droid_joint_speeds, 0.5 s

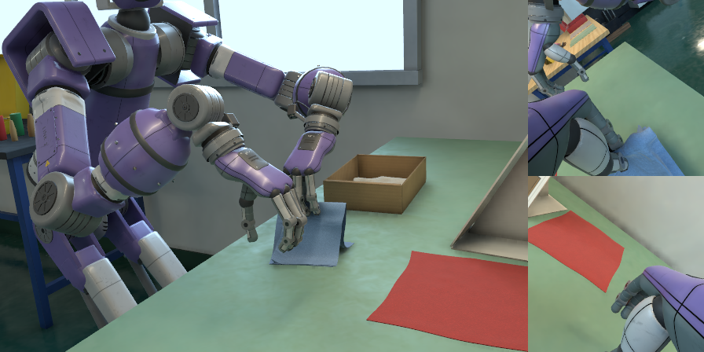R joints 56 32 -10 107 29 -91 16, 565 -270 913, 1 -1 -100, 100 0 1, 53, tips 15 13 125, 21 80 125, 4 80 125, -12 81 122. L joints 91 15 -65 79 83 -70 -37, 516 -78 889, 0 -1 -100, 0 100 -1, 0, tips 14 -37 125, 21 -51 126, 5 -51 125, -13 -47 122. Torso joints 413. Base. Camera 988 -957 1228, -51 82 -27, 86 51 -8

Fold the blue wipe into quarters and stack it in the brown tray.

[0.00, 0.00, 0.00, 0.00, 0.00, 0.00, 0.00, 0.45, 0.000, 0.000, 0.000, 0.000, 0.000, 0.000, 0.000, 0.000, 0.000, 0.000, 0.000, 0.000, 0.15, 0.04, 0.05, 0.09, 0.10, -0.13, 0.11, 1.00, 0.000, 0.000, 0.000, 0.000, 0.000, 0.000, 0.000, 0.000, 0.000, 0.000, 0.000, 0.000, 0.000, 0.000, 0.000, 0.000]
